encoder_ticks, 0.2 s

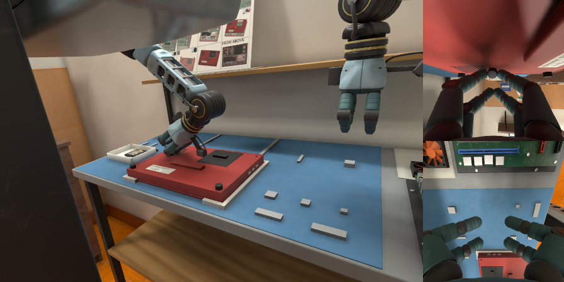R joints 85 65 -108 125 -105 73 63, 370 -227 929, 0 1 -100, -100 0 0, 30, tips 19 -23 109, 19 23 109, -19 23 109, -19 -23 109. L joints 75 22 -128 103 -119 108 -90, 340 255 862, 8 80 -59, -99 10 0, 14, tips 18 13 131, 19 -17 131, -19 -6 131, -19 7 131. Torso joints 780. Base. Camera -114 -250 1073, 76 57 -30, 57 -81 -11
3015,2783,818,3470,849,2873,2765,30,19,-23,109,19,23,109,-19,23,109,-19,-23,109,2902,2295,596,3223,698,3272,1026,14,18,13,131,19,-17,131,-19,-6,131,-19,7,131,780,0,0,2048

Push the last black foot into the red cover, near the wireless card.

3015,2783,818,3470,849,2873,2765,30,19,-22,108,19,23,108,-19,23,108,-19,-24,108,2901,2295,596,3223,698,3272,1026,0,18,5,128,19,-4,127,-19,7,125,-19,-5,125,780,0,0,2048
